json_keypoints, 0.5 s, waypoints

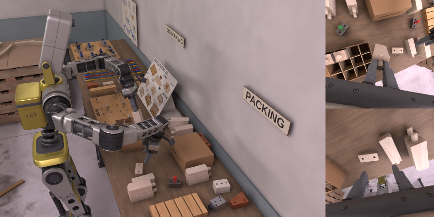R 410 -283 147, -29 16 -94, -25 -97 -8, 58. L 426 -32 267, 16 -31 -94, -48 -85 20, 15. Base. Camera 110 -1416 1136, 27 81 -53, 95 -32 0
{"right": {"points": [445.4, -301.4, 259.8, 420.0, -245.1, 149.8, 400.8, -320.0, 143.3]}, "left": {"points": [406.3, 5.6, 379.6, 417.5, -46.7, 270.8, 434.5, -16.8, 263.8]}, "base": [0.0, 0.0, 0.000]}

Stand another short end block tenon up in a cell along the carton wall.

{"right": {"points": [438.8, -310.9, 225.7, 404.9, -274.8, 109.7, 410.5, -352.3, 110.0]}, "left": {"points": [462.9, 31.4, 371.1, 463.6, 20.4, 251.2, 463.9, 40.4, 251.0]}}
